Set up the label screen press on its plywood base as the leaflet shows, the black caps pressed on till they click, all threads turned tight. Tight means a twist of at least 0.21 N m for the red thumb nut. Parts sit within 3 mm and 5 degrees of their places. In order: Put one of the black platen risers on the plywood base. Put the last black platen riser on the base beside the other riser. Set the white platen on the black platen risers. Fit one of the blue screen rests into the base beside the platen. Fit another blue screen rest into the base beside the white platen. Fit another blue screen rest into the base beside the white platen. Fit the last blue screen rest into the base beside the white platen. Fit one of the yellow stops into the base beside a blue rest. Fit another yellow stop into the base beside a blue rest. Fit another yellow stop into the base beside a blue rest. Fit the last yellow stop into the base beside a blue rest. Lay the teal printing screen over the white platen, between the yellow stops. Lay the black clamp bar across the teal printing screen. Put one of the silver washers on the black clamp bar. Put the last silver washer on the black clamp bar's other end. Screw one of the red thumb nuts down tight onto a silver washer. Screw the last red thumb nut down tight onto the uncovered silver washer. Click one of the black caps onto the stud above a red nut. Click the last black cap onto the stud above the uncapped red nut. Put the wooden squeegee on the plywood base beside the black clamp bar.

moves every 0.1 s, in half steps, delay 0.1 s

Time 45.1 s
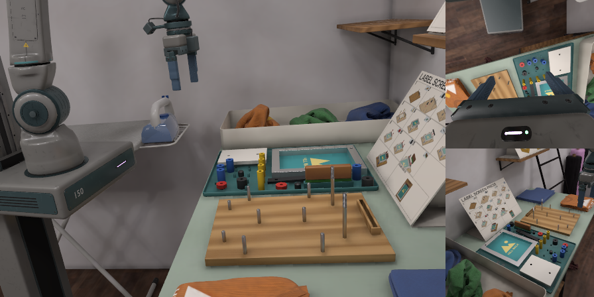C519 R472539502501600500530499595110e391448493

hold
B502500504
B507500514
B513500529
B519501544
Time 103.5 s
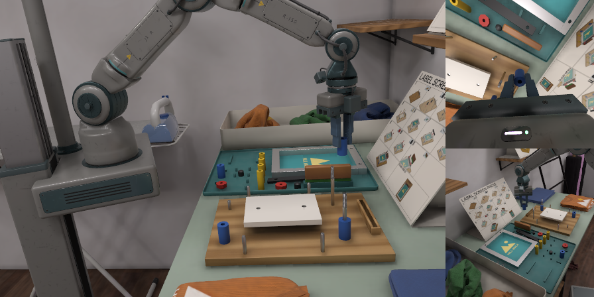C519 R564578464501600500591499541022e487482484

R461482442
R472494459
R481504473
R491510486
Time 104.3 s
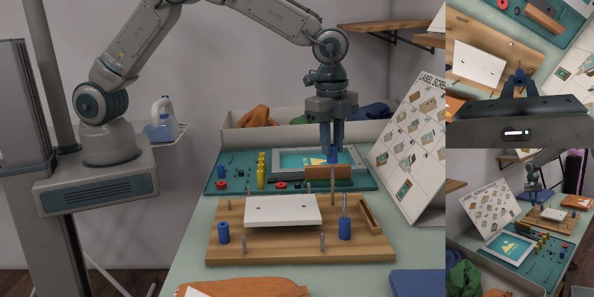C519 R555577451501600500591499541022e480477476

hold
hold
R500508500
R500516500
R500520500
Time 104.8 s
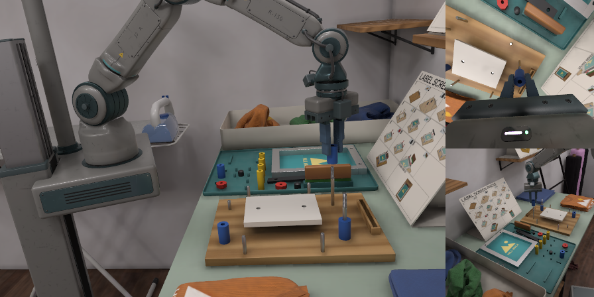C519 R555578451501600500591499541022e481478476

R499522502
R499532502
R500538500
R501532498
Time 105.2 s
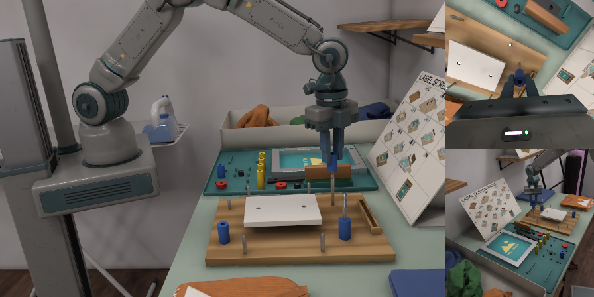C519 R555584451501600500591499541022e482480476

R500522500
R500512500
R500504500
hold
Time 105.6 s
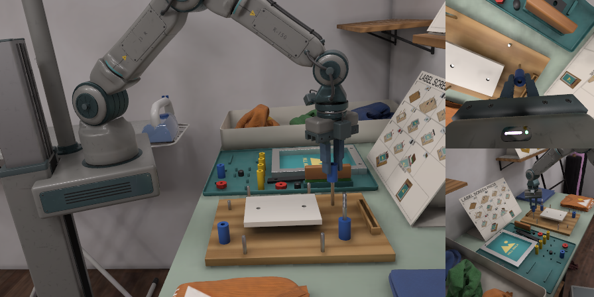C519 R555589451501600500591499541022e484482475

hold
R500524500
R500550500
R500564500
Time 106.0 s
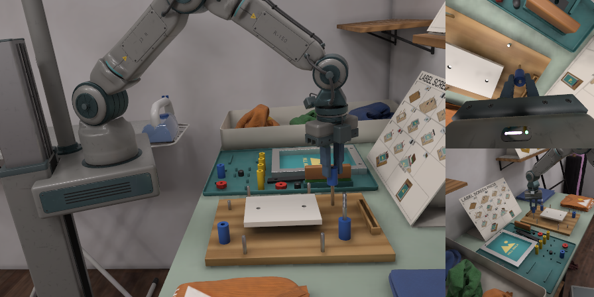C519 R555593451501600500591499541022e485483475

R500562500
R500546500
R500526500
R500510500
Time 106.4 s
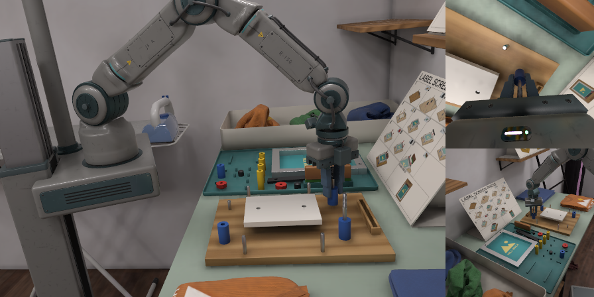C519 R555604451501600500591499541022e490489473

hold
hold
R500500500500498500511
hold
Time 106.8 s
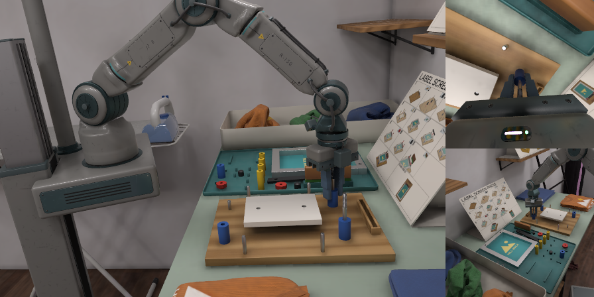C519 R555605451501600500591499541025e490490473

R500500500500500500500
hold
R499494502
R495468506
R485444514500500500503
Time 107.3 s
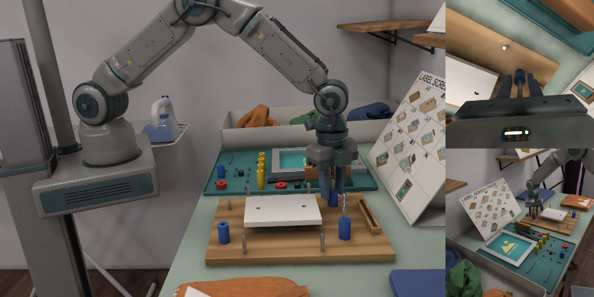C519 R555604451501600500591499542033e490490473

R459450541
R434472569
R420488584
R416496586
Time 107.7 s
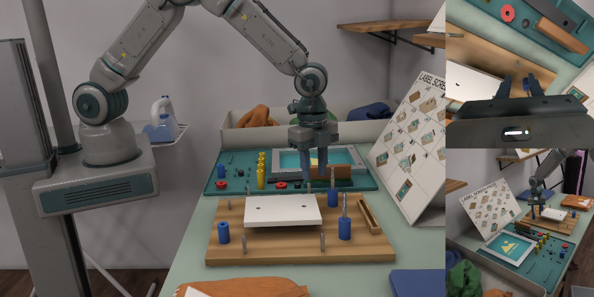C519 R544595462501600500591499542036e482478479

R416500586
R416500586e457458537
R416500586
R416500586
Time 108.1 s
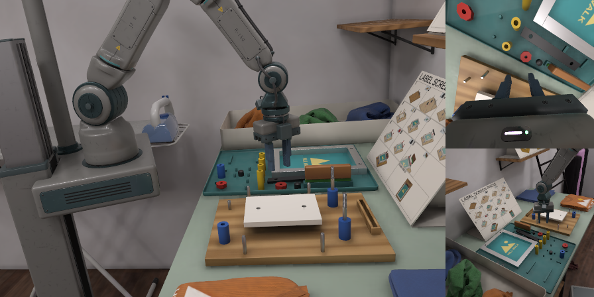C519 R526595481501600500591499542036e473467489

R416500589
R415500588
R416500586
R418500585
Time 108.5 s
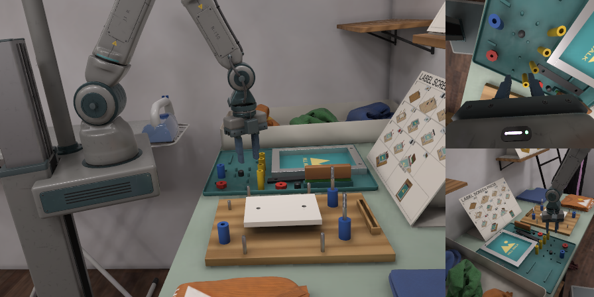C519 R507595500501600500591499542036e463460499

R420500582
R427502574
R449510551
R472520529
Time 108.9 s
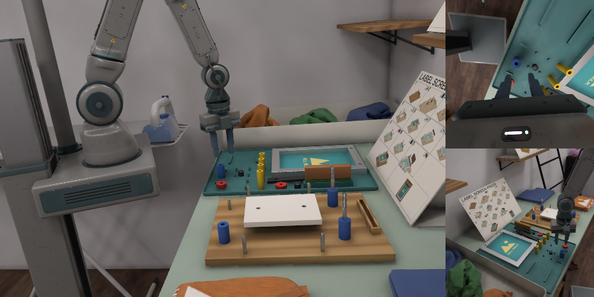C519 R491595517501600500591499542036e455456509

R489518512
R497510503
R500504500
hold
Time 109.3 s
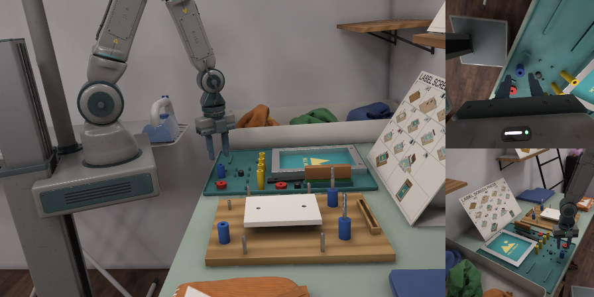C519 R488598520501600500591499542036e456457512

hold
hold
R501524498
R503546500
R502546501
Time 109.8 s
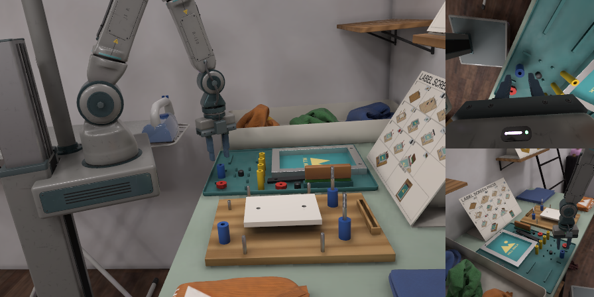C519 R488600520501600500591499542036e459459512

R500532500
R498518499
R500510500
R500504500
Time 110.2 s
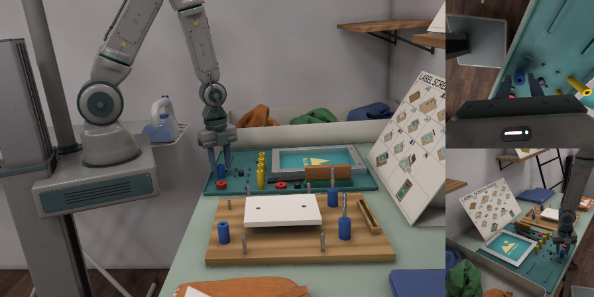C519 R489608520501600500591499542036e467464514

hold
R500500500500500500464
hold
hold
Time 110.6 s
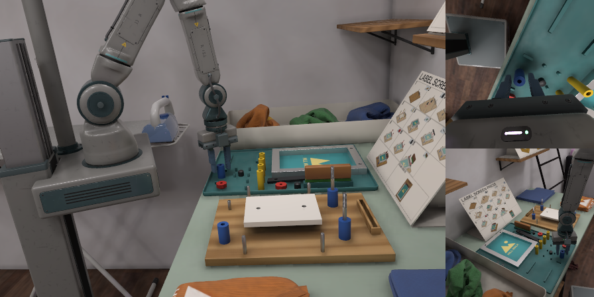C519 R489609520501600500591499542028e467464515

hold
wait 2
R500474494
R500450482
R502448446
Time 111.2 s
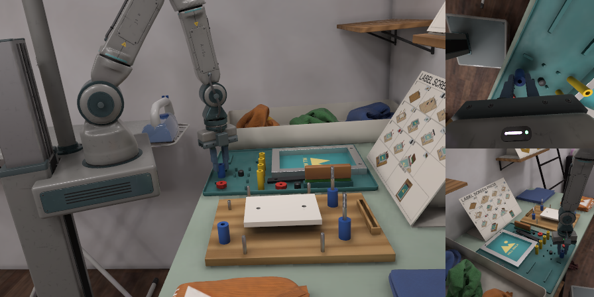C519 R489607519501600500591499542023e465463514

R507460410
R511474390
R510482383
R511484382e487496427
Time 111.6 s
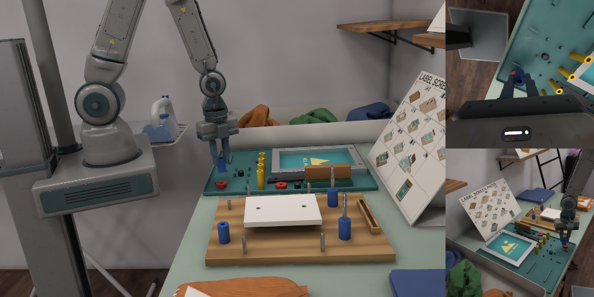C519 R490598502501600500591499542023e457457501

R511486382
R510486383
R510486392
R506488409
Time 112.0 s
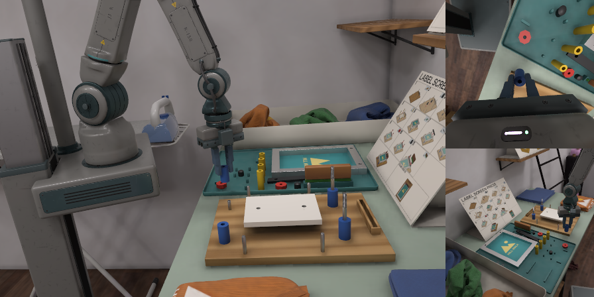C519 R492594476501600500591499542023e454456486

R505492427
R505502449
R503512466
R503514481
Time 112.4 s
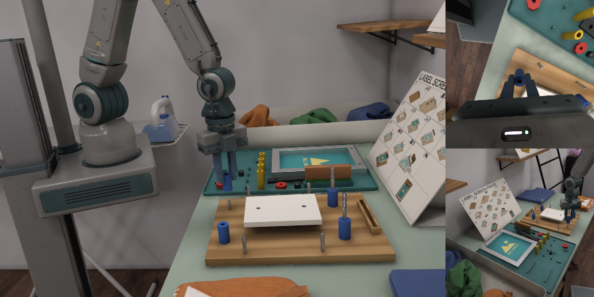C519 R494593460501600500591499542023e453458478

R501512493
R500508500
hold
hold
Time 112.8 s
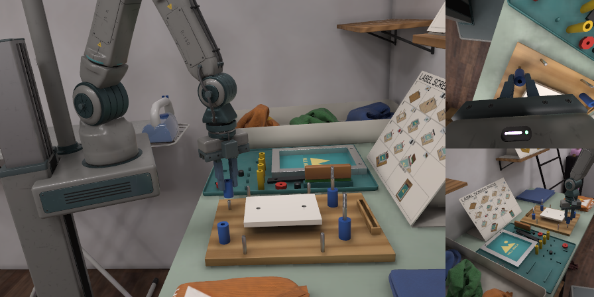C519 R494596457501600500591499542023e456459476

hold
R499506502
R499512502
R499516502
R500518500
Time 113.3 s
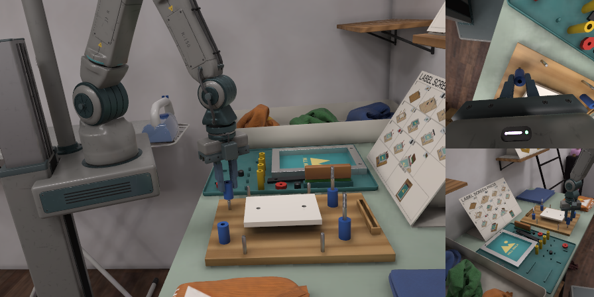C519 R494597458501600500591499542023e457460476

R500524500
R500530500
R500528500
R500518500
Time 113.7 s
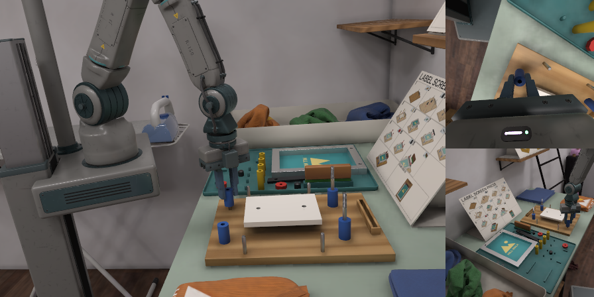C519 R494602458501600500591499542023e461463474

R500508500
hold
hold
R500500500500500500510
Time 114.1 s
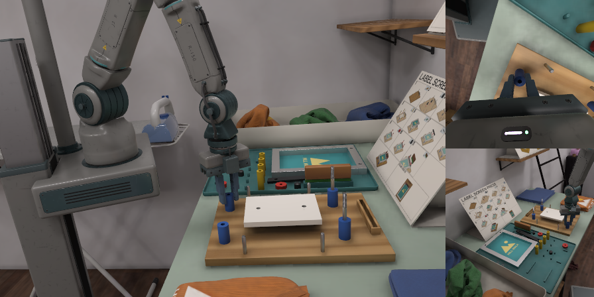C519 R494605458501600500591499542023e463464473

hold
hold
hold
R502484501
R505456507
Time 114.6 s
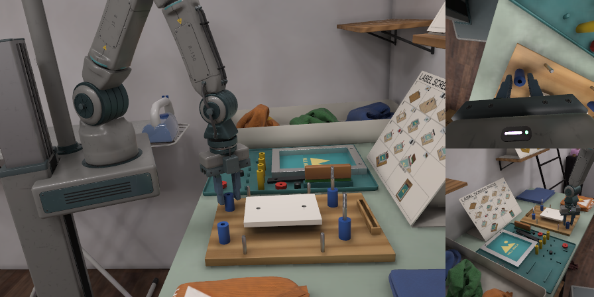C519 R494605458501600500591499542033e463464473

R517444529500500500497
R539452561
R561470585
R566482595
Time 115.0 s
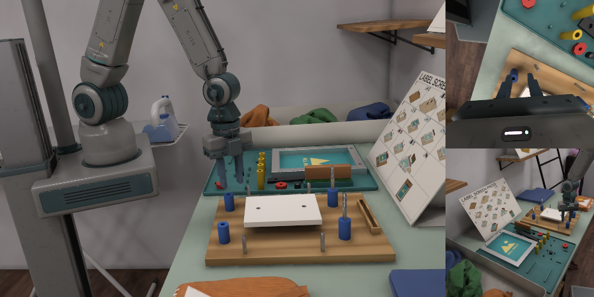C519 R498595464501600500591499542033e458459480

R563488595
R560492590
R547500571e524512524
R531514543e525514511
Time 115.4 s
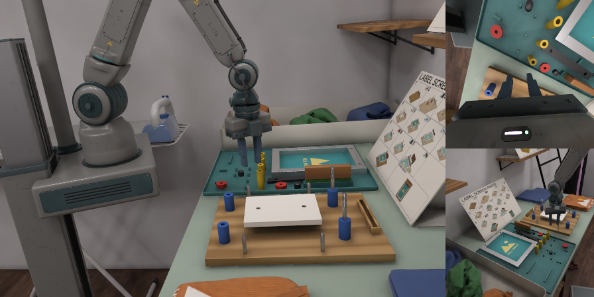C519 R512592485501600500591500542030e462460492

R514518520
R505512507
R502506501
hold
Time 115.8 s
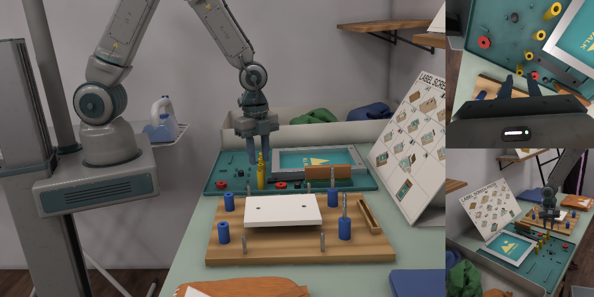C519 R516594491501600500591500542030e467462494

hold
hold
R498524499
R498548499
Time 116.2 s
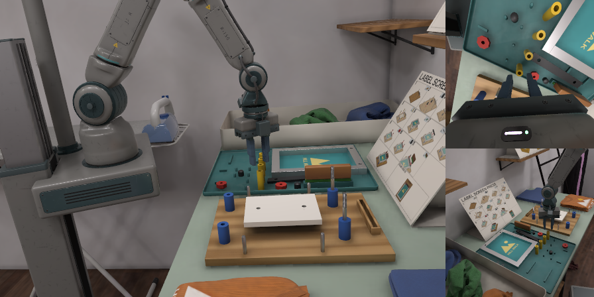C519 R516595491501600500591499542030e467463494

R500550500
R500536500
R500520500
R500510500
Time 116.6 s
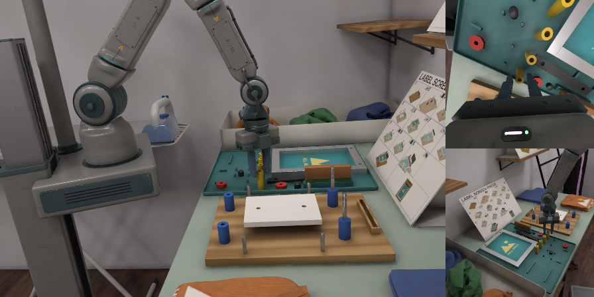C519 R516604491501600500591499542030e474468493

R500504500
hold
R500500500500500500470
hold
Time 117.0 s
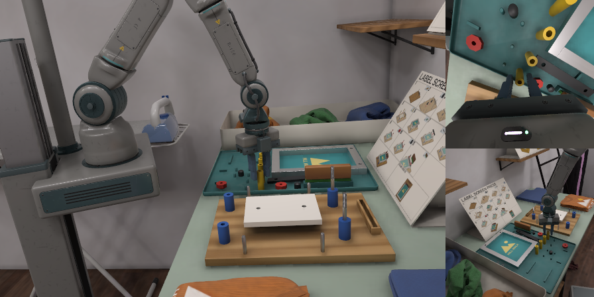C519 R516606491501600500591499542030e475469493

hold
hold
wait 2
R500472500
R502444491
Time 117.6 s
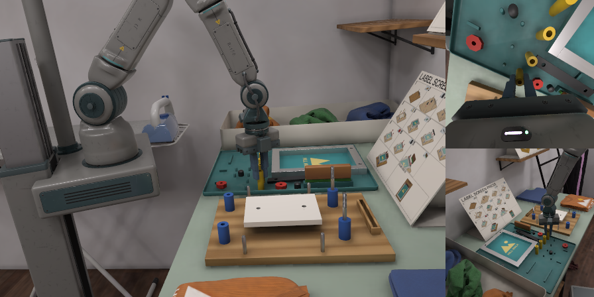C519 R516606491501600500591499542016e475469493

R508430464
R517432432
R524454404
R528480389
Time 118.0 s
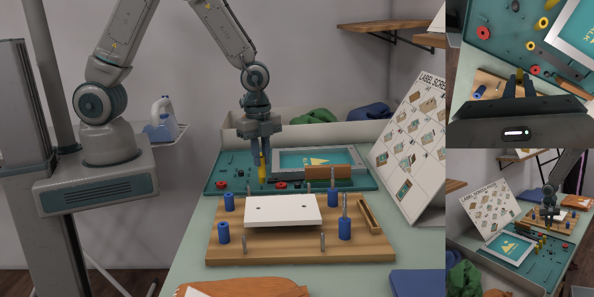C519 R518592484501600500591499542016e466462490

R532492382
R531494380e512524438
R528492381
R529492382
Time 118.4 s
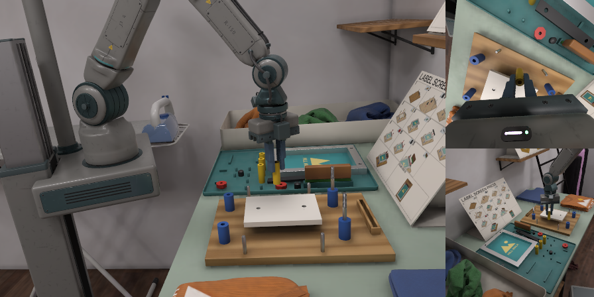C519 R525589458500600500591500542016e467466478

R531492383
R529492382
R528492383
R527494391
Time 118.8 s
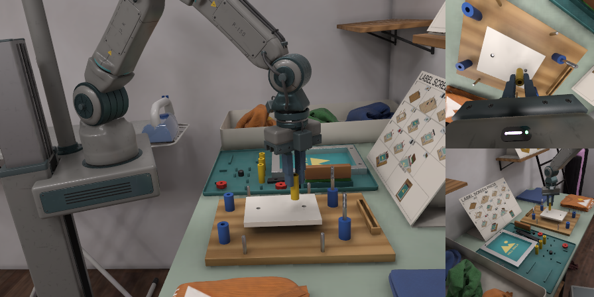C519 R531587432500600500591500542016e471473465

R524496406
R519496424
R514504445
R510512464
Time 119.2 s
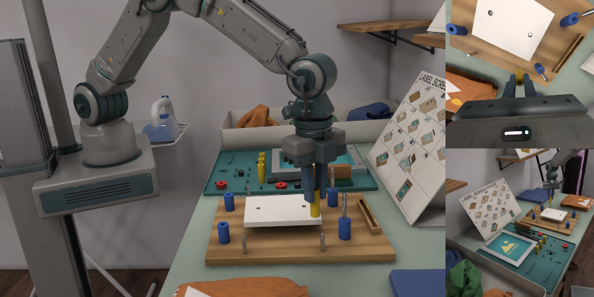C519 R536586411500600500591500542016e474482455

R506514481
R501512493
R498508499
R500504500
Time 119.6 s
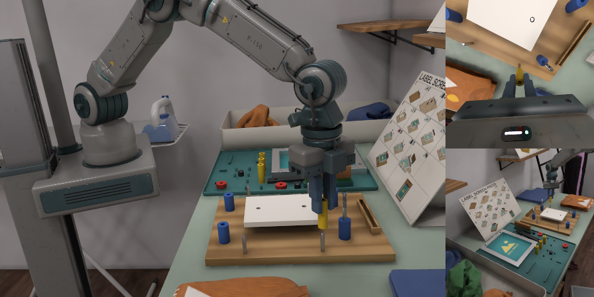C519 R538589406501600500591500542016e476486452

hold
hold
hold
R499506502500498500500
R499514502
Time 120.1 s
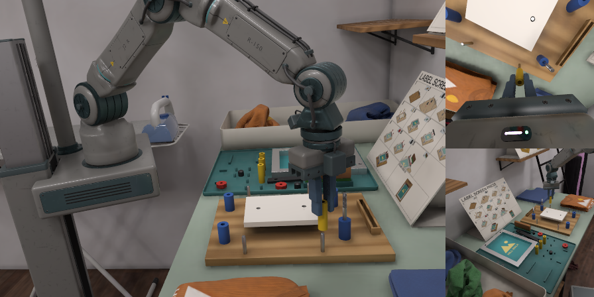C519 R538589406501600500591500542016e476486452

R499520502e501508490
R499522502
R500536500
R502548501
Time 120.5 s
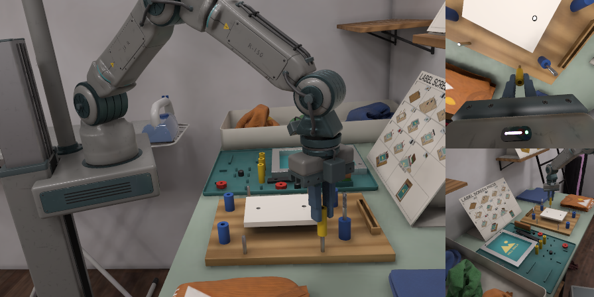C519 R537593406501600500590500543016e476488451

R502542501
R499526502
R500512500
hold
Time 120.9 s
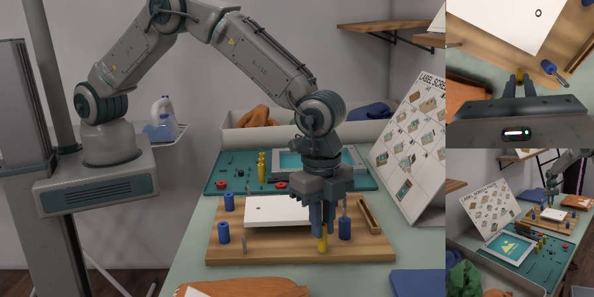C519 R537602406501600500590500543016e479492449

hold
hold
R500500500500500500511
hold
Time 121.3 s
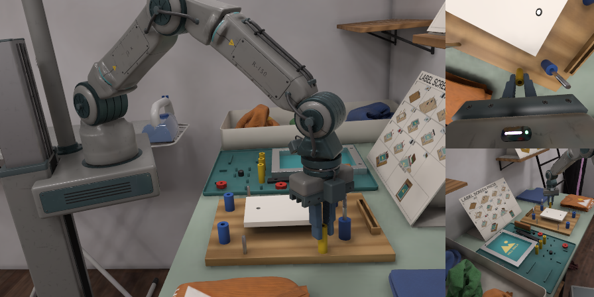C519 R537602406501600500590500543021e479492449

hold
hold
R499482504
R498452511
R493442539500500500503
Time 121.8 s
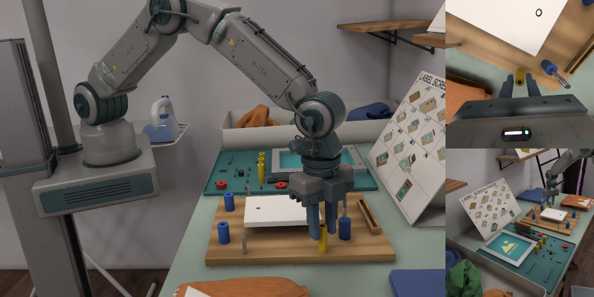C519 R537601407501600500590500543027e478491449

R484460582
R477482611
R477492621
R474496621
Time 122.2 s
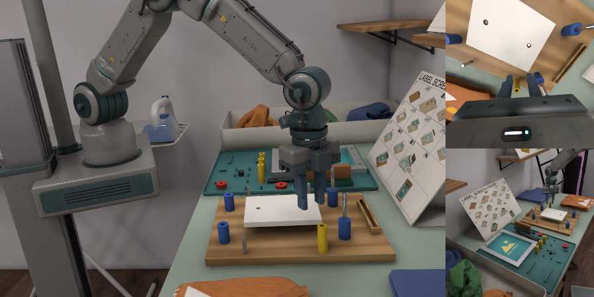C519 R534592422501600500590499543030e474479459

R474498621
R475500622e485464553
R477500621
R475498619
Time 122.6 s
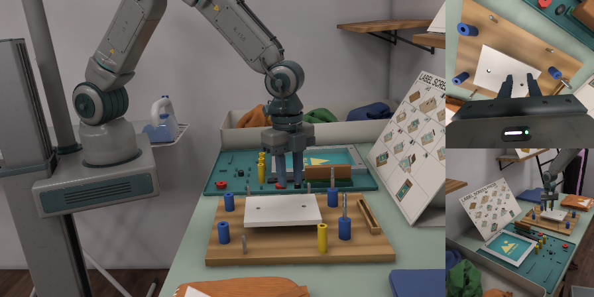C519 R529591449501600499590499543030e471470473

R475498622
R475498622502498501500
R475500619
R476500618
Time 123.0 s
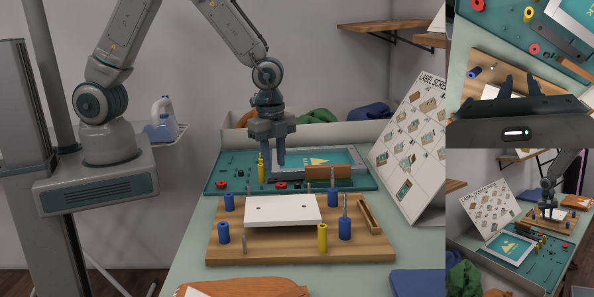C519 R523591476501600500590499543030e468464486

R477498613
R480504592
R488516559
R495520527
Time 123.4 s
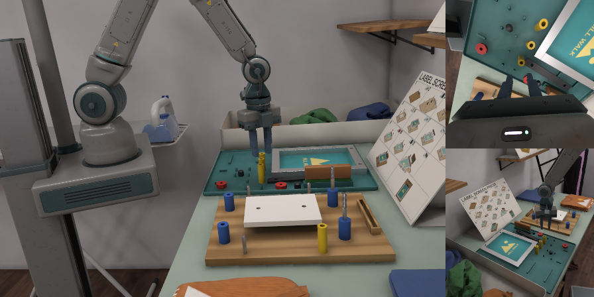C519 R518591499501600500590499543030e466462498

R499514510
R499508502
hold
hold
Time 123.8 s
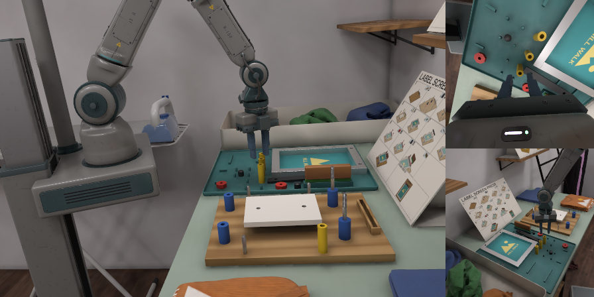C519 R518595503500600500590500543030e468463500

hold
R501524498
R503548497
R504550498
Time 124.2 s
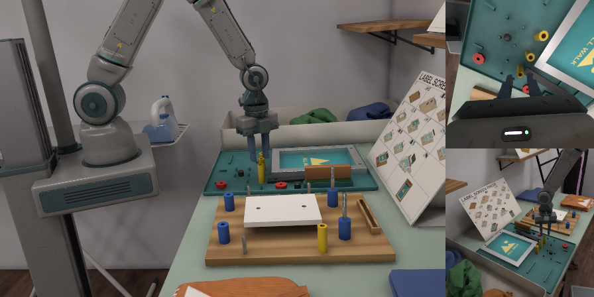C519 R518598503500600500590499543030e469464500

R502536501
R499522502
R498512499
hold
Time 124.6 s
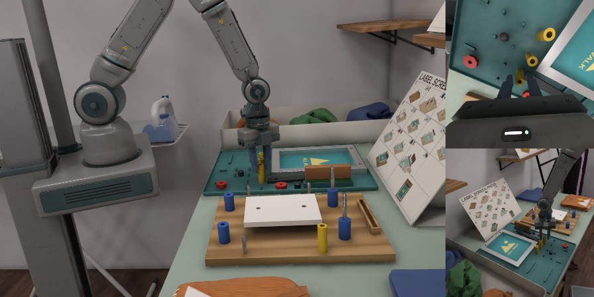C519 R518606503500600500590500543030e476469500

R500500500
R500500500500498500470
hold
hold
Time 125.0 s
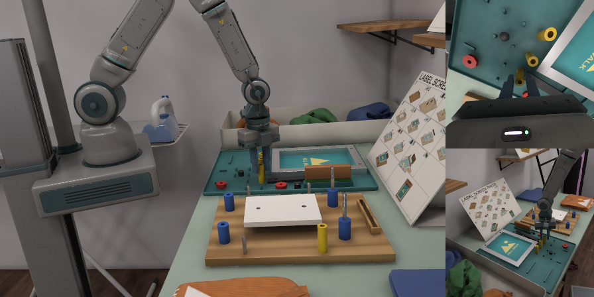C519 R518606503500600500590500544016e476469500

hold
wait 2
R500472500
R500444494e457468491
R494422473e439458478
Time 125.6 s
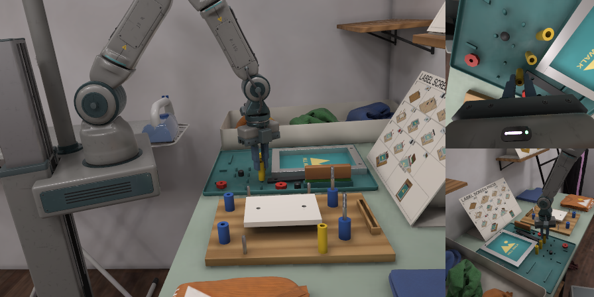C519 R518602503500600500590499544016e474468500

R488418447e433456470
R483440419500500500500e446468461
R479470396
R479490385
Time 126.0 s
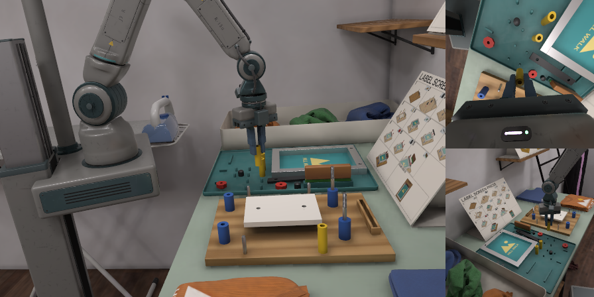C519 R515587489501600500590499544016e461459494

R478496382
R480498384
R479498385
R479498385
